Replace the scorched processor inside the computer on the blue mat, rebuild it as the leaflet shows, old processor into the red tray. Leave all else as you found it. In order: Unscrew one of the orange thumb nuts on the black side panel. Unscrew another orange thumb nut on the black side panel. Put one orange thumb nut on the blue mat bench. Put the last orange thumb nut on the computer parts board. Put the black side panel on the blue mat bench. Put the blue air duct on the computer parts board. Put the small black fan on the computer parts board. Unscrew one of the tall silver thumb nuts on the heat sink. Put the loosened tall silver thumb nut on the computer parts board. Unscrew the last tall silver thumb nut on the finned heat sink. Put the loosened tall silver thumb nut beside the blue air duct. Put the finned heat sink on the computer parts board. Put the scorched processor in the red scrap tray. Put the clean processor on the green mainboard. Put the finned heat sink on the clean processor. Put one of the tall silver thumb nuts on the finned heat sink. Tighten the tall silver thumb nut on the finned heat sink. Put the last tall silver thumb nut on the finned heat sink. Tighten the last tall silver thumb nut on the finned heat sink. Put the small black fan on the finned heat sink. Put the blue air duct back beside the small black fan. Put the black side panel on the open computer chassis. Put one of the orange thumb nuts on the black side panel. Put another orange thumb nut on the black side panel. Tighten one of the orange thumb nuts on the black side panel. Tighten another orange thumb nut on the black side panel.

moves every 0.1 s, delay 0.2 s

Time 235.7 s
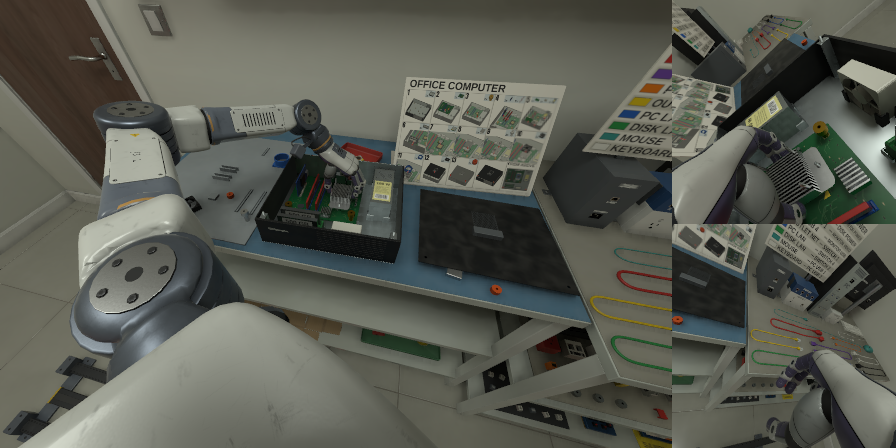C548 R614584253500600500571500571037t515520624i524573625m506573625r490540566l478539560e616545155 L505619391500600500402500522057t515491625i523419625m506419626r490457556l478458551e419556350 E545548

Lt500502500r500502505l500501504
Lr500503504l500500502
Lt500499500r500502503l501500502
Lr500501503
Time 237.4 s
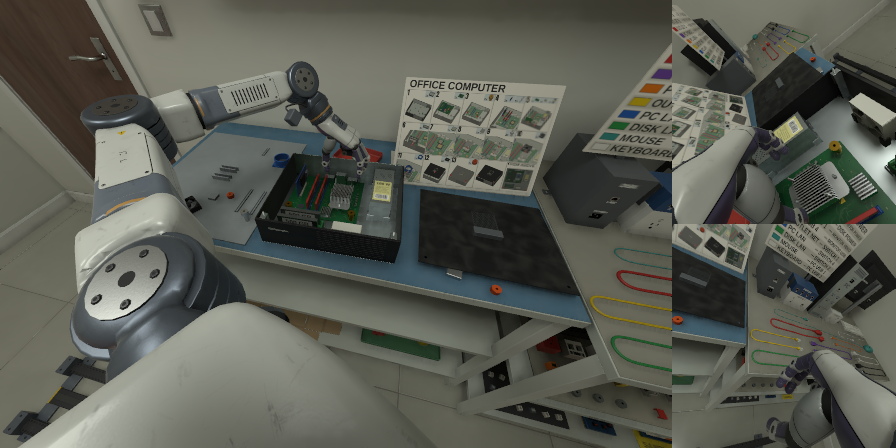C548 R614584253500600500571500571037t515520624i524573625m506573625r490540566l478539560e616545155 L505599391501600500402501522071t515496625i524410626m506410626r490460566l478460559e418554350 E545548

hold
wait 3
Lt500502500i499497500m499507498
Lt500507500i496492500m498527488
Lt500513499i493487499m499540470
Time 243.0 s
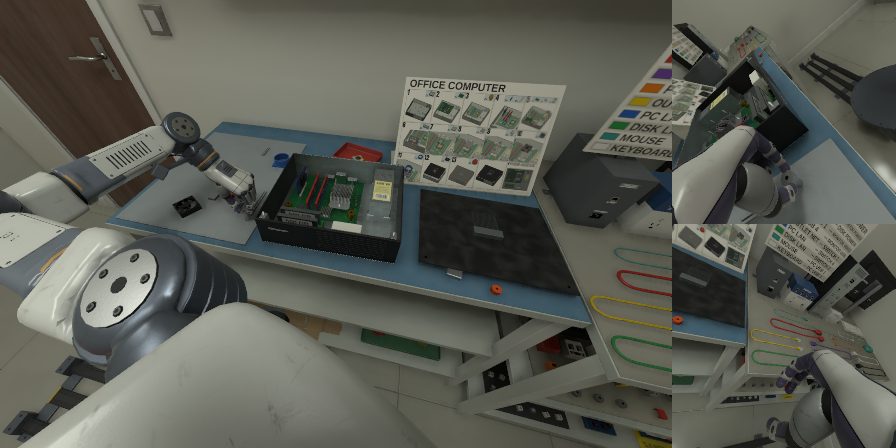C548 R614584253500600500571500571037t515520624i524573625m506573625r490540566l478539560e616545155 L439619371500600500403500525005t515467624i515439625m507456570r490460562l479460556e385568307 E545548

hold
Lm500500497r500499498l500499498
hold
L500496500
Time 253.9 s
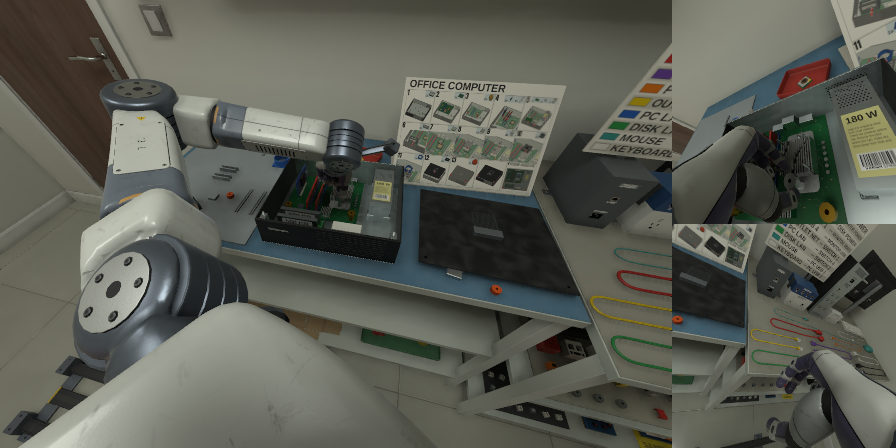C548 R614584253500600500571500571037t515520624i524573625m506573625r490540566l478539560e616545155 L503611381502600500532499405014t515473624i515433626m506457574r490460566l478461559e425549353 E545548

L500505499499456502500
L500510499499479502500t500495500i500506500
L499510499t500496500i501506500
Lt500496500i500502499
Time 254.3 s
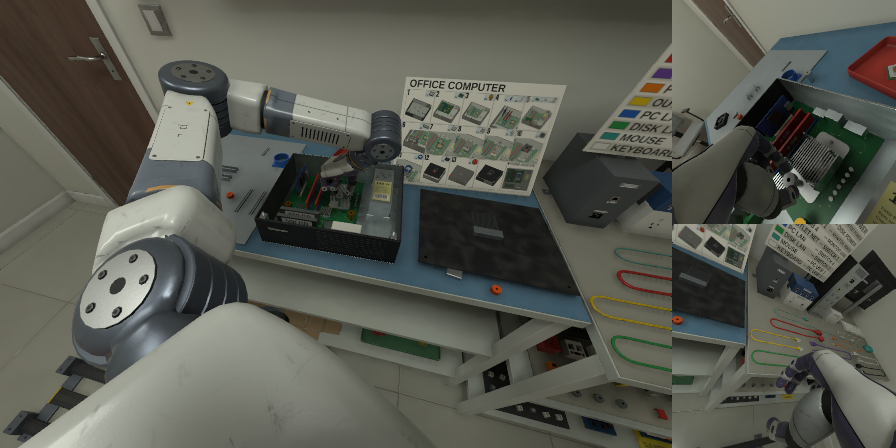C548 R614584253500600500571500571037t515520624i524573625m506573625r490540566l478539560e616545155 L503612381501600501586499449007t515469624i515437626m506457574r490460566l478461559e444546360 E545548

Lt500498499i501505498
Lt500492498i501510497m500500498r500500499l501500499
Lt501488496i502516495m500500497r500500497l501500497
Lt501486496i502517495
L500500500500503500500m500500497r500500497
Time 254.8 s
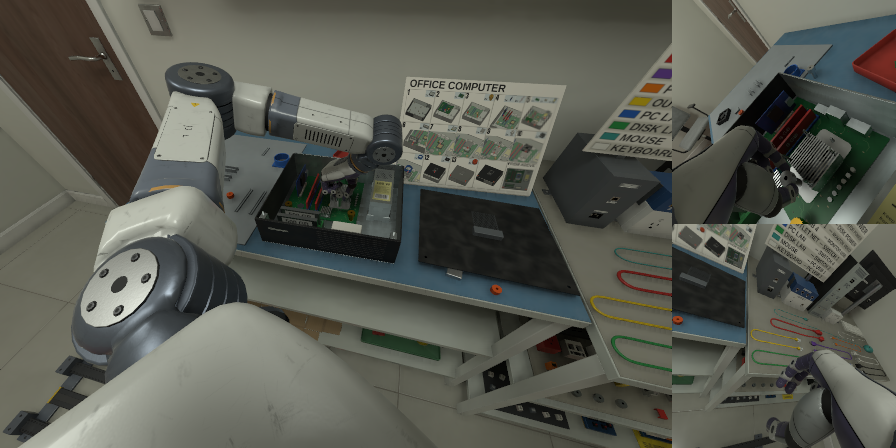C548 R614584253500600500571500571037t515520624i524573625m506573625r490540566l478539560e616546155 L503614381500600500587500450005t515467624i515438626m506456573r490460565l479461559e446546361 E545548

L501501500500522500500m500500497r500500497l500500498
L501501500500546499500m500500497l500500498
L500501499500562499500m500500497r500500497l500499498
L500501499500566499500e442510478
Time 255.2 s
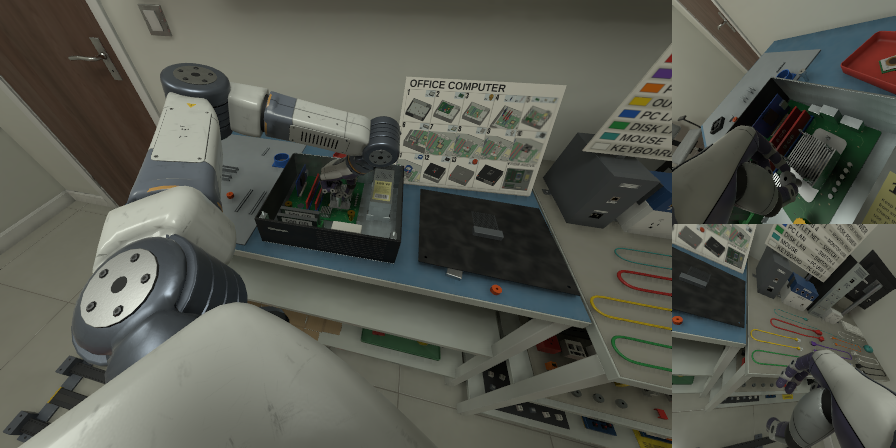C548 R614584253500600500571500571037t515520624i524573625m506573625r490540566l478539560e616546155 L503614381500600500577500436005t515467624i515439626m506456570r490460561l479460555e444547360 E545548

L500501499501565500500t502486495m500500497r500499497l500499498
L500501499501564499500
L500501499501560499500m500500497r500499498l500499498
L500500500500556499500
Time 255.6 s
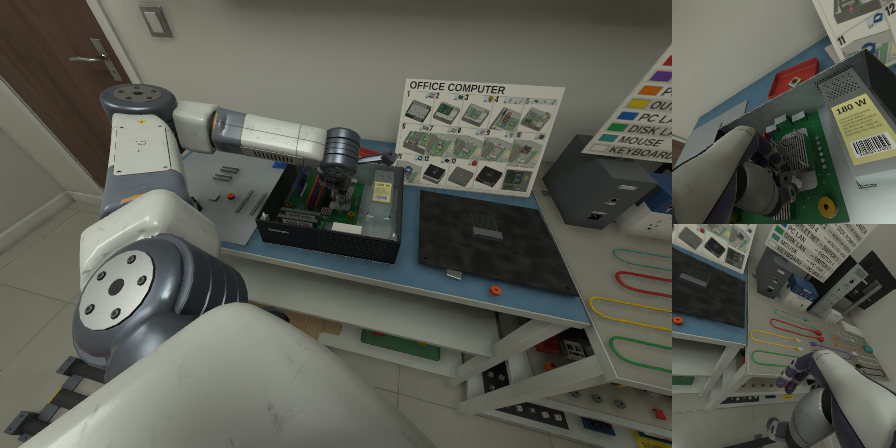C548 R614585253500600500571500571037t515520624i524573625m506573625r490540566l478539560e616546155 L503615380500600499501499400005t515467624i515439626m506456567r490460559l478459553e424551353 E545548

L500500500500551499500t501487496m500500497r500499499l500499498e472515476
L500500500500547499500
L500500500500543498500
L500500501500543499500m500499499r499499499
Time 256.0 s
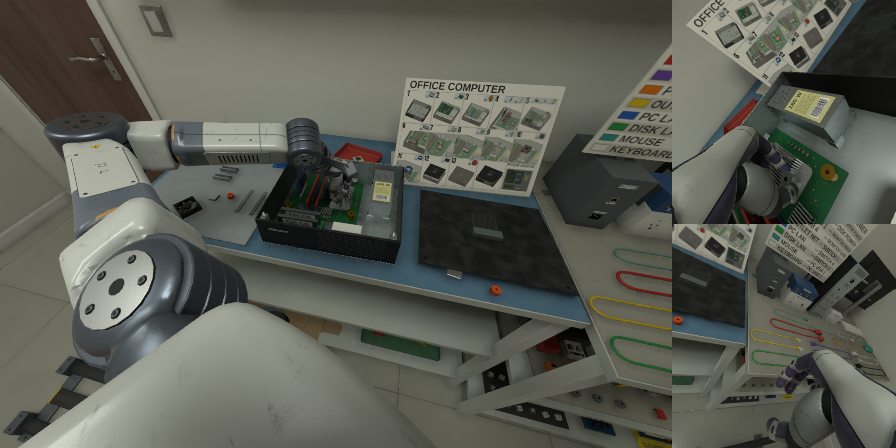C548 R614584253500600500571500571037t515520624i524573625m506573625r490540566l478539560e616545155 L503614380499600499433499426005t516467624i515439626m507456564r490459557l478458551e408556342 E545548

L500501501500543499500
L500501501501544499500
L500501501500545499500
L499501501500548500500e523490520
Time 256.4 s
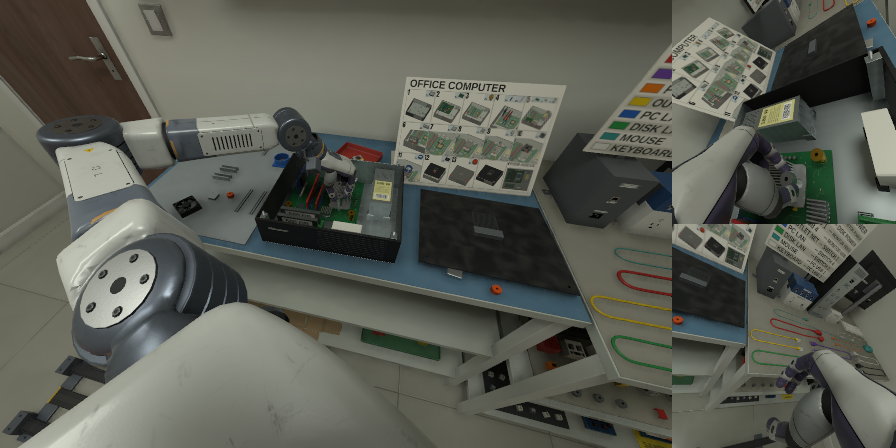C548 R614584253500600500571500571037t515520624i524573625m506573625r490540566l478539560e616546155 L503614380500600499403500475006t516468624i515440626m507455562r490458556l478458551e406557340 E545548

L500501501500553500500
L500501501500558500500
L500501501500562500500e550488529
L500501501500565500500t498485495i502514495r500499500
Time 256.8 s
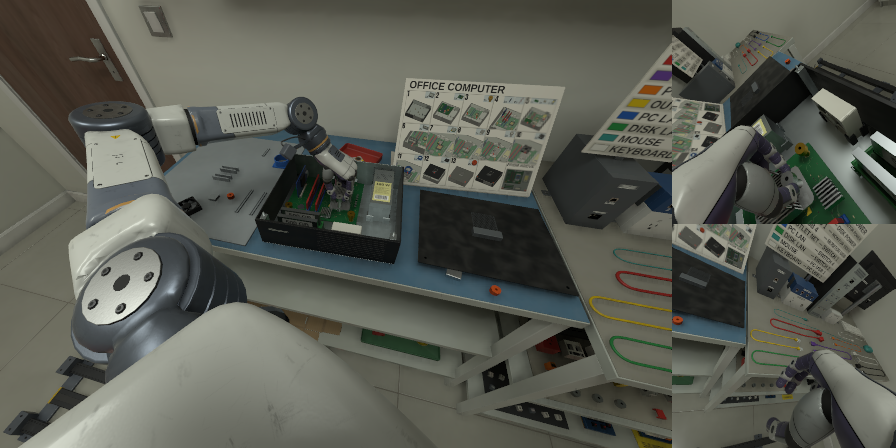C548 R614584253500600500571500571037t515520624i524573625m506573625r490540566l478539560e616546155 L503615380501600500408501540006t517468624i515440626m507455562r489458556l478458550e414555347 E545548

L500500501501566501500
L500501501501566501500e555493520
L501501501500566501500t498487496e553490515
L501501501500566501500e548489511
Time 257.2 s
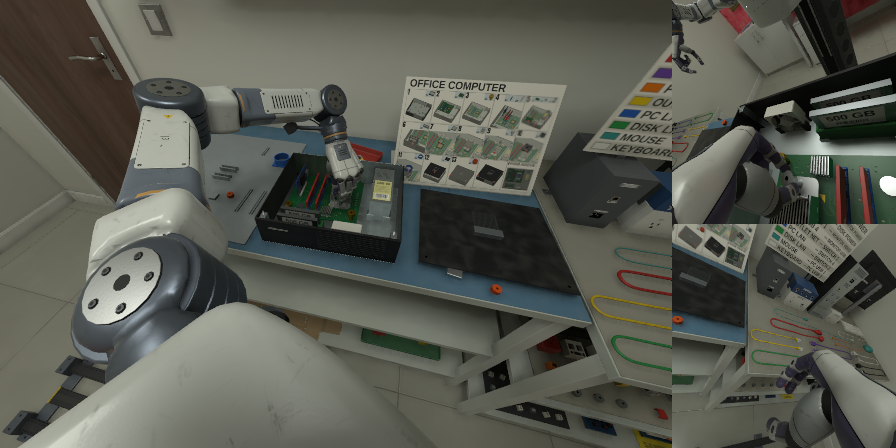C548 R614583253500600500571500571037t515520624i524573625m506573625r490540566l478539560e616545155 L503614380501600500472500596005t517467624i515439626m507455562r490457556l478458550e433551357 E545548

L501500501501566501500i502514495
L501496501501548501500t499494498i501506498
L501490501501524502500t500501500i500499500e512492501
L501489500501489502500t500503500i500498500e499493499
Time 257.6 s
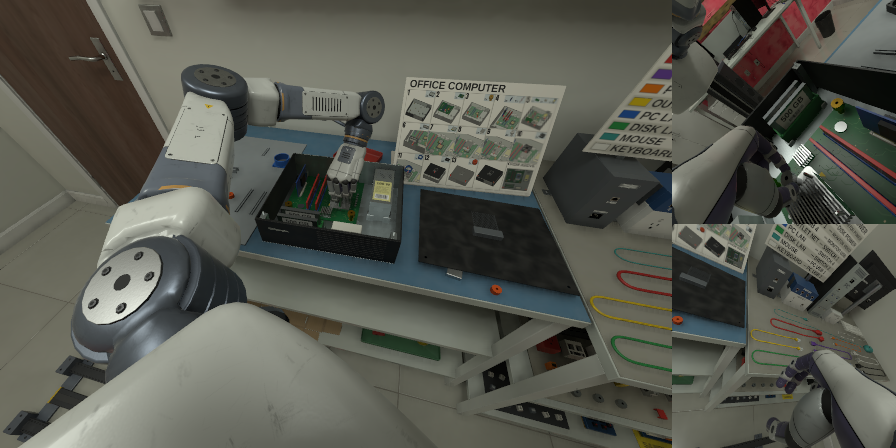C548 R614584253500600500571500571037t515520624i524573625m506573625r490540566l478539560e616546155 L503614380502600499555500583005t517467624i515439626m507455562r490457556l478458550e450548362 E545548

L501492500501460501500t500505500i500497500e486499498
L499498500500441501500i500495499m500500502r500501502l500501501e471505495
L498501501499435500500t499503500m500501507r500500504l501502505
L498500501499434500500i500498499m500501505r500501504l500502504
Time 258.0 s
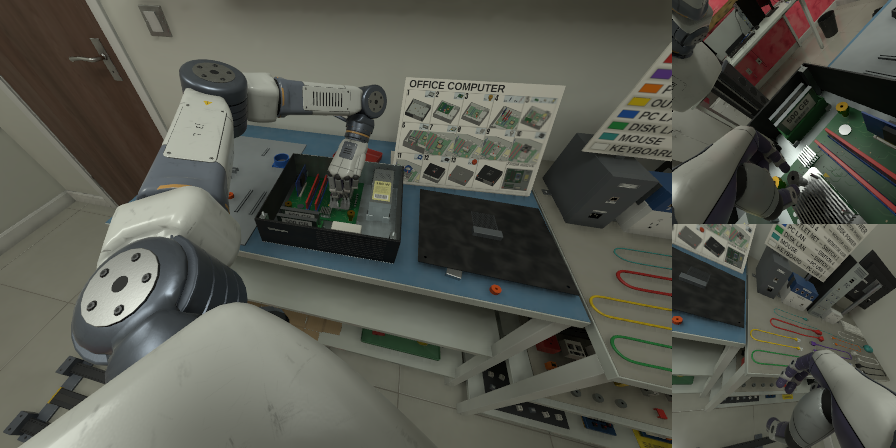C548 R614584253500600500571500571037t515520624i524573625m506573625r490540566l478539560e616546155 L503611381501600500535500594010t517471624i515436626m507455562r490457556l478458551e450546362 E545548

L499500500500434500500m500501507r501503504l501502506e447508483
L499500499500434500500t499501500i500501500m500500505r500502504
L499500499500434500500m500500505r500501505l501500504
L499500500500437500500m500500503l500500502
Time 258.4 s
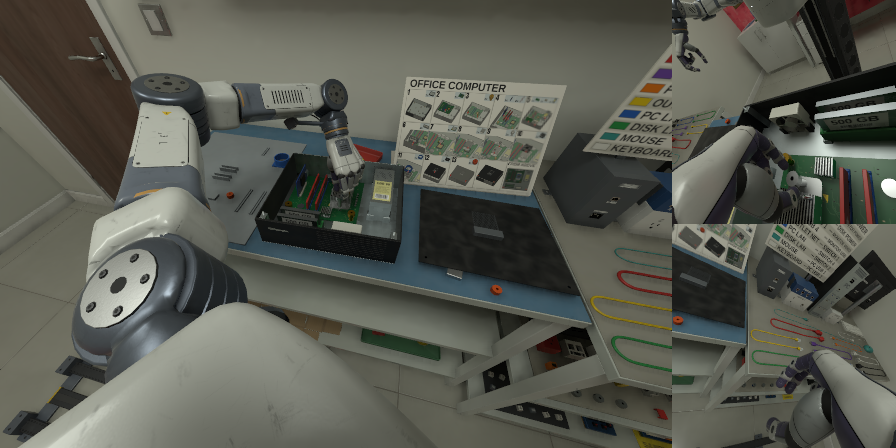C548 R614584253500600500571500571037t515520624i524573625m506573625r490540566l478539560e616546155 L503611381500600500450500586013t516472624i515433625m507456569r490460561l478461556e434549357 E545548

L500499500500441499500r500500502l500500502
L500500499500446499500m499500501r500500501
L500500499500449499500
L501499499501453500500
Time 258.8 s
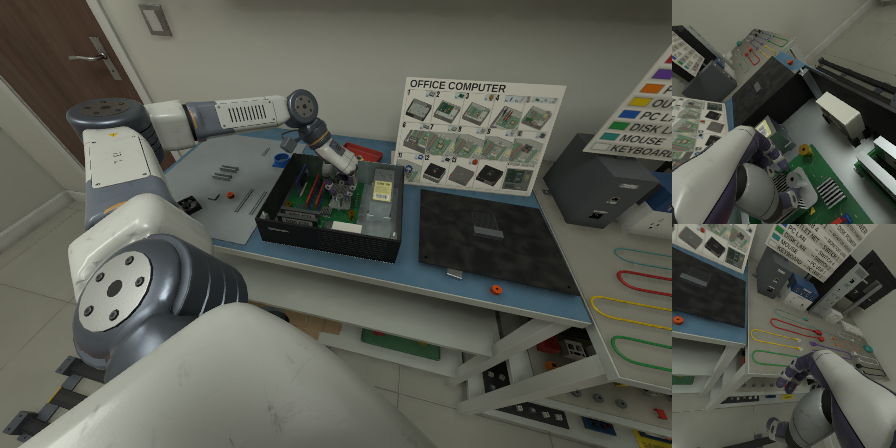C548 R614584253500600500571500571037t515520624i524573625m506573625r490540566l478539560e616546155 L503611381500600499402500521013t515473624i515433625m507456573r490460565l478461559e414554347 E545548

L500500499501455500500m500500501
L500500500501456500500
L500500500500456500500
L501500500500455500500
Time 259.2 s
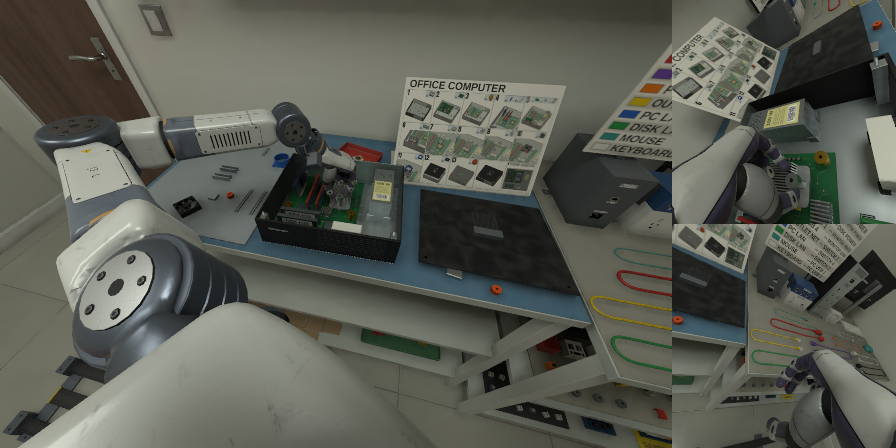C548 R614584253500600500571500571037t515520624i524573625m506573625r490540566l478539560e616546155 L503611380500600500409500459013t515473624i515433625m506457574r490460566l478461560e405558340 E545548

L501500500500453500500
L501500500500450500500
Re500501500 L501500500500446500500e536483528
L501500501500442501500
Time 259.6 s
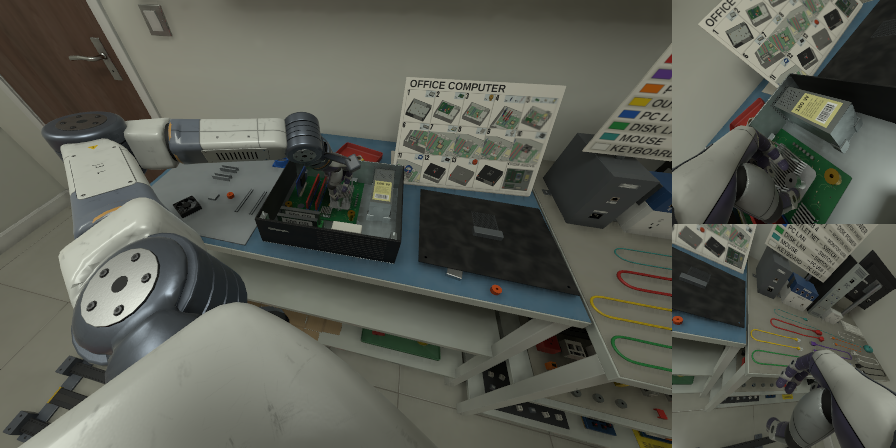C548 R614584253500600500571500571037t515520624i524573625m506573625r490540566l478539560e616546155 L503611380501600499450500413013t515473624i515433625m506457574r490460566l478461560e407557342 E545548

L500499501500438501500
L500501500499436502500e561479530
L500500500499434502500
L500499500499434502500t500499500
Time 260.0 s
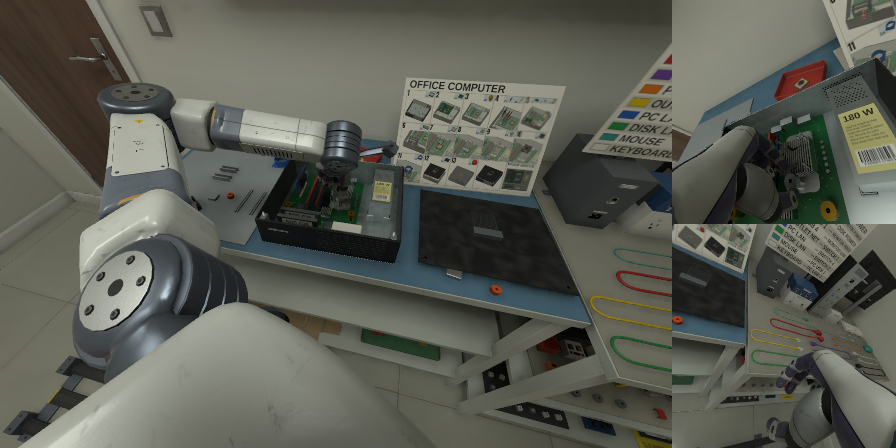C548 R614584253500600500571500571037t515520624i524573625m506573625r490540566l478539560e616546155 L503612381502600500527499404013t515473624i515433625m506457574r490460566l478461560e423551353 E545548

L500504499499451502500t500496500i500503500
L500510499
L499510499499494501500t500496500i500503500
Lt500497500i500504500
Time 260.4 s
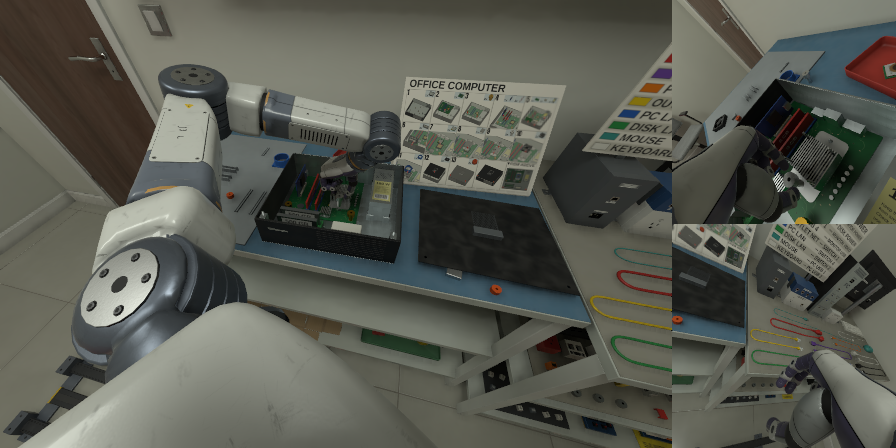C548 R614584253500600500571500571037t515520624i524573625m506573625r490540566l478539560e616546155 L503612381501600500585499448011t515471624i516434625m506457574r490460566l478461560e443547360 E545548

Lt500497500
L500501500t500497500i500504500
Lt500498499i500503499
Lt500493498i501508498m500500497r500500498l501500498
Lt501488496i502513495r500500497
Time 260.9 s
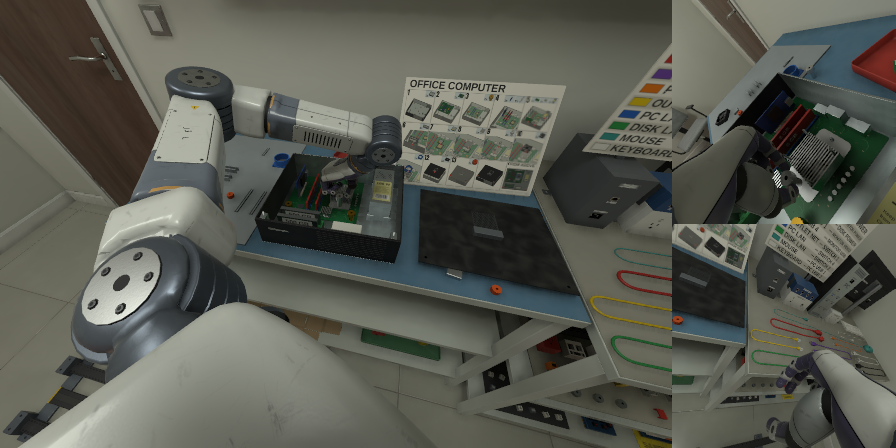C548 R614584253500600500571500571037t515520624i524573625m506573625r490540566l478539560e616546155 L503614380501600500586499449006t515468624i515437626m506457574r490460566l478461560e445548361 E545548

L500500500500517500500m500500497l501500497e490496497
L500500500500541500500t501487496i502513496m500500497r500500497l501500497
L500500500500559500500m500500497r500500497
L500500499500565500500m500500497l501500497
L500500500500564499500m500500497r500500497
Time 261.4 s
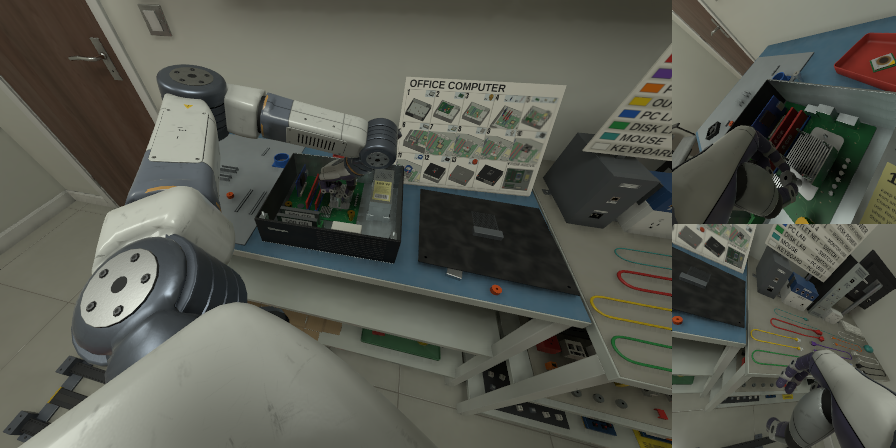C548 R614584253500600500571500571037t515520624i524573625m506573625r490540566l478539560e616546155 L503614380500600499572499430005t515467624i515439625m506456571r490460563l479461557e440547360 E545548

L500500500500563499500
L500500500501559499500m500500497r500499497l500500498
L500500500501556499500
L500500500500552499500m500500497l500499498
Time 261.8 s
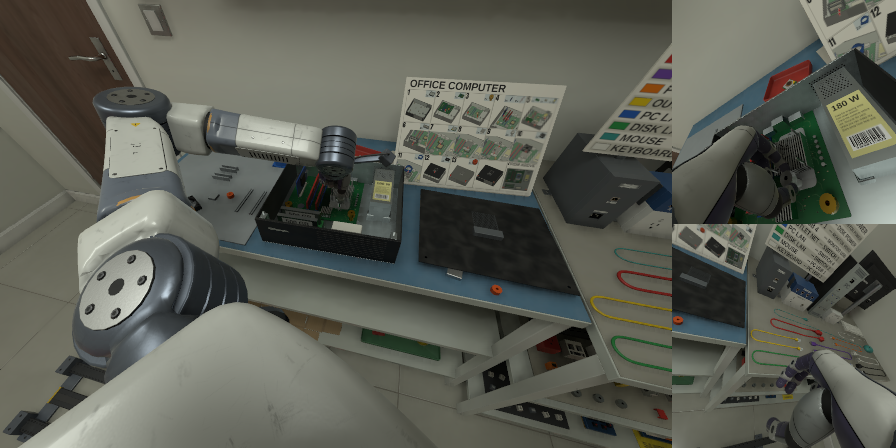C548 R614584253500600500571500571037t515520624i524573625m506573625r490540566l478539560e616546155 L503614380499600499494499400005t516467624i516439625m506456567r490460559l480461554e419553350 E545548

L500500500500549499500
L500500500500545498500m500499498r499499499l500499499
L500500501500543499500
L500500501500544499500
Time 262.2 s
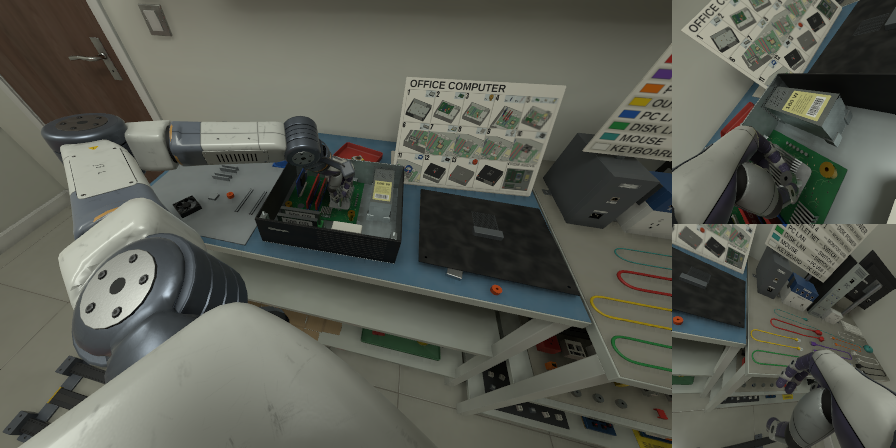C548 R614584253500600500571500571037t515520624i524573625m506573625r490540566l478539560e616546155 L503614380499600500429499430005t515467624i515439625m506456564r490459557l479460552e406557341 E545548

L500501501500544500500m500500499r500499499l500499499
L500501501500544500500
L500501501500548500500e523490520
L500501500500552500500
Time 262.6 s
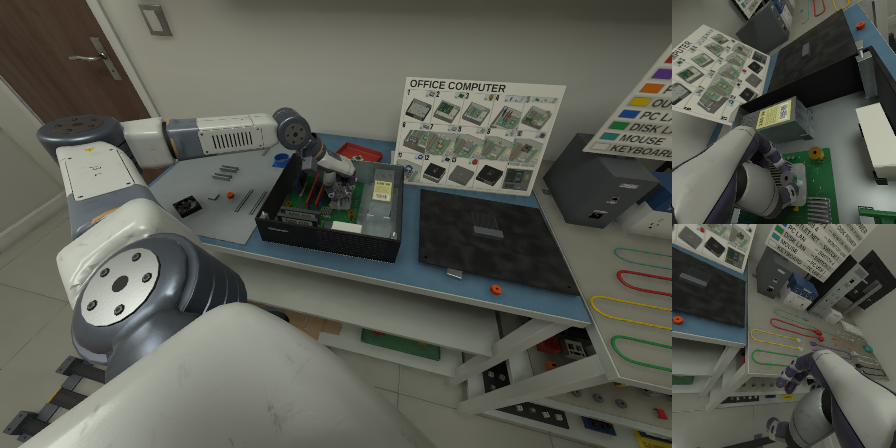C548 R614584253500600500571500571037t515520624i524573625m506573625r490540566l478539560e616546155 L503614380500600500402500480005t516467624i516439625m506455563r490458557l478459551e406557341 E545548

Re499498500 L500501500500557500500e541483528
L500501501499561500500
L500500501500565501500
L501501500500567501500
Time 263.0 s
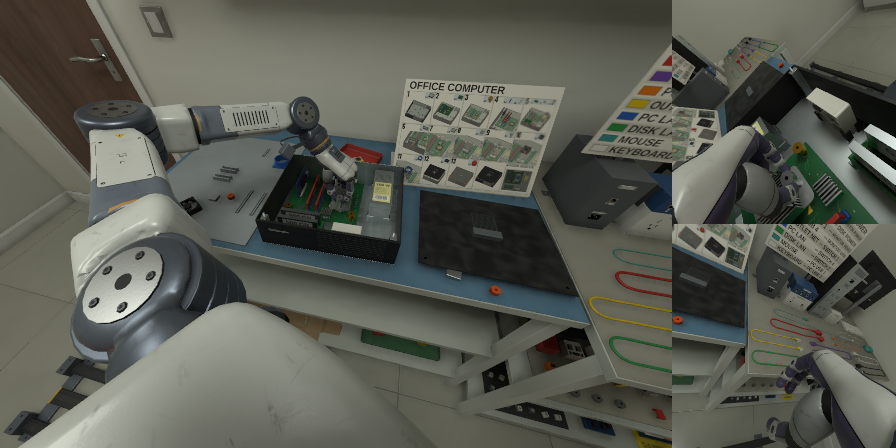C548 R614585253500600500571500571037t515520624i524573625m506573625r490540566l478539560e616546155 L503615380500600500412500547005t517467624i516439625m506455562r490458556l478459551e417554349 E545548

L501501500500566501500e558491521
L500501500500567501500t498488496r500499500l500499500
L500500500500567502500e548492511
L500501500500566502500
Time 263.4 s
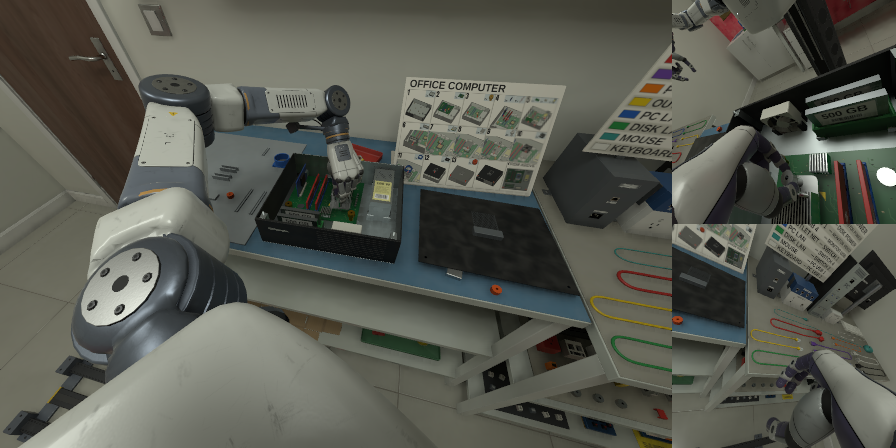C548 R614584253500600500571500571037t515520624i524573625m506573625r490540566l478539560e616545155 L503615380502600500479500598005t517467624i516439625m506455562r490458556l478459551e438549359 E545548

L501497501500551502500t499494498i501506498e526492503
L500491500501527502500t501500500i500499500r500501500l500501500
L500489500501493502500t500503500i500498500
L500492500501462501500t500504500i500497500e485501498
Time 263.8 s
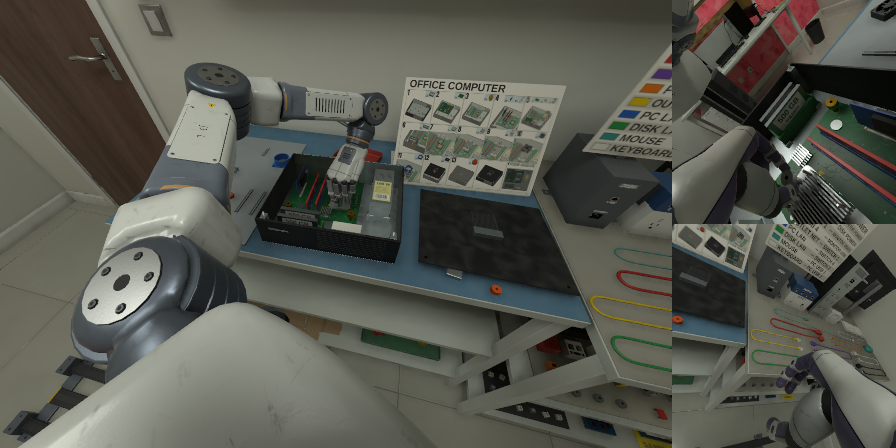C548 R614584253500600500571500571037t515520624i524573625m506573625r490540566l478539560e616545155 L503614380501600499558500581005t517467624i516438625m506455562r490457556l478458551e452547362 E545548

L499498500500443501500m500500501e472504495
L498500501500435501500t499503500m500500502r500501502l501500501
L499500501500434500500t499502500i500499500m500502507r500501506l501502505
L499500500500434500500m500501509r500501505l501501504e447507483
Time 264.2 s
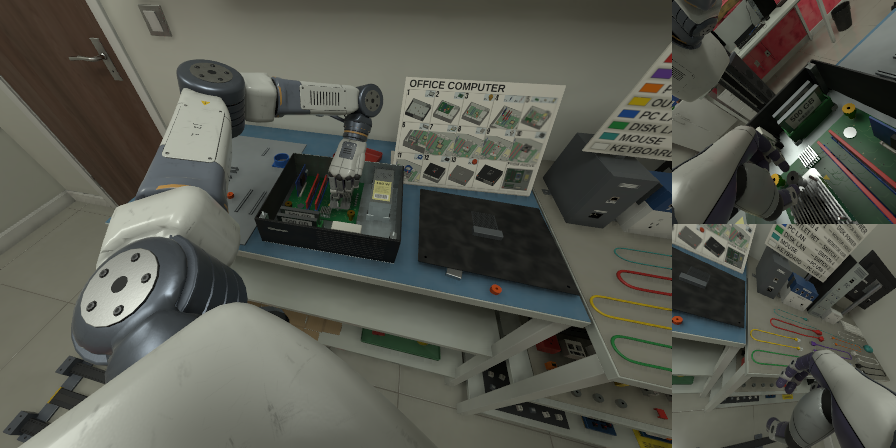C548 R614584253500600500571500571037t515520624i524573625m506573625r490540566l478539560e616545155 L503612380500600500527500596010t517470624i516435625m506455563r490458556l478459551e448546361 E545548

L499500499500435500500t499502501l501502504
L499500499500434500500i499500500m500500504r500500502l500501505
L499500499500437499500m500500502r500500502
L499500499500440499500m500500502r500500502
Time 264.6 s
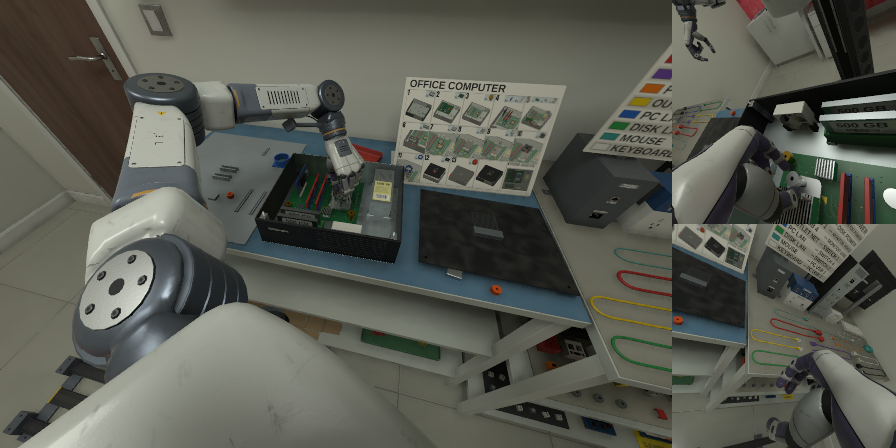C548 R614584253500600500571500571037t515520624i524573625m506573625r490540566l478539560e616545155 L503612381499600500442499581012t516472624i516434625m506457571r490459561l479460555e429549355 E545548

L500500499500444499500r500500502
L501499499501449499500r500500502
L501499499501453500500r500500502
L500500499501455500500
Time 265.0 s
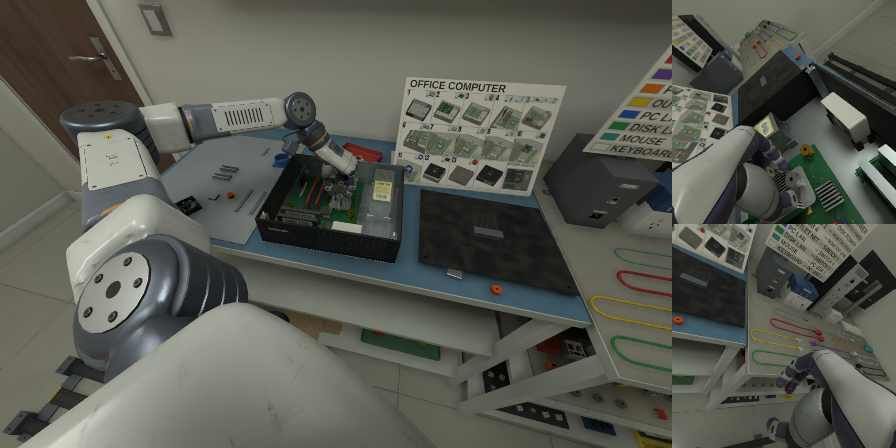C548 R614584253500600500571500571037t515520624i524573625m506573625r490540566l478539560e616545155 L503612381499600499401499513014t515474625i515433625m507457573r490459564l478461559e411555345 E545548

L500500500500456500500
L500500500500456499500
L500500500500455500500
L501500500500453500500
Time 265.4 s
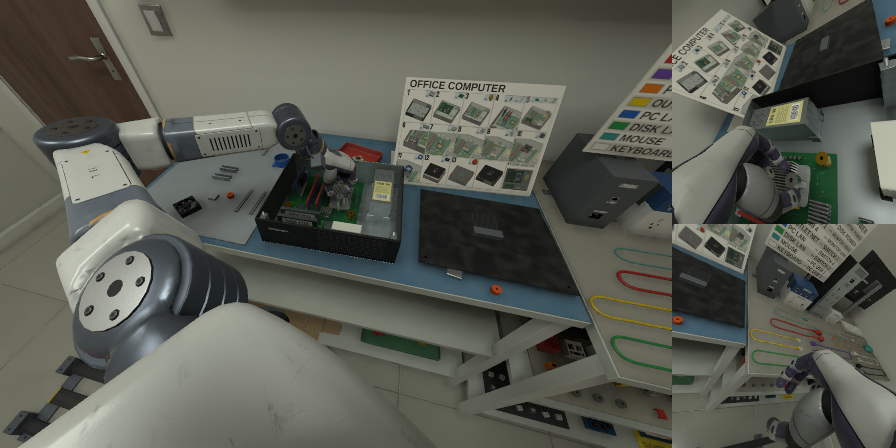C548 R614584253500600500571500571037t515520624i524573625m506573625r490540566l478539560e616545155 L503612380499600500412499453014t515474625i515433625m507457574r490459565l478461559e405558339 E545548

L501500500500451501500
L501500501500445501500e537485528
L500500501500439501500
L501500501500435501500e560480535
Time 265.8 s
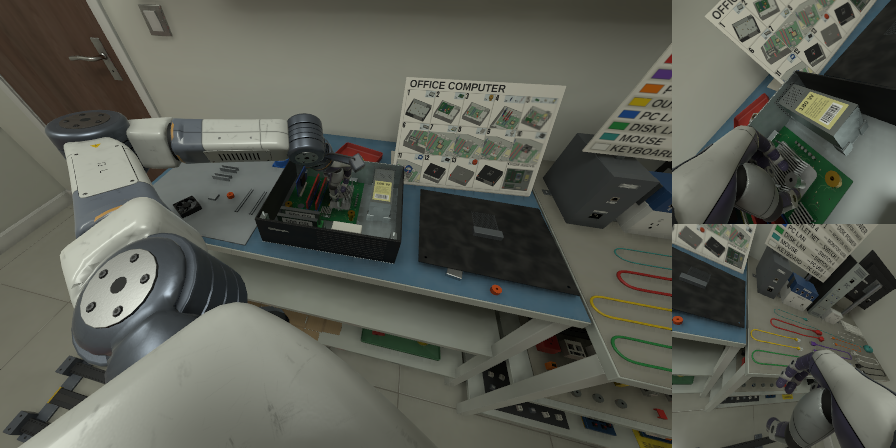C548 R614584253500600500571500571037t515520624i524573625m506573625r490540566l478539560e616545155 L503612380500600499456499410014t515474625i515433625m507457574r490459565l478461560e409556343 E545548

L501501500500435502500e563479531
L500500500500434502500
L499500500500435502500t499496500i500503500e556490518
L500504499499452502500t500493500i501506500
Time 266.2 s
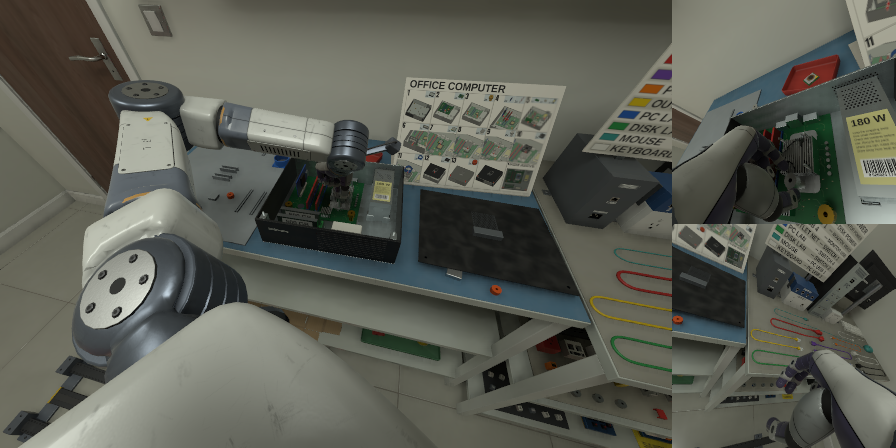C548 R614584253500600500571500571037t515520624i524573625m506573625r490540566l478539560e616545155 L503612381502600499538499408014t515474625i515433625m507457574r490459565l478461560e430549356 E545548

L500509499499475502500
L499510499t500494500i501506500
L499506499t500498499i500502499
Lt501493498i501507498
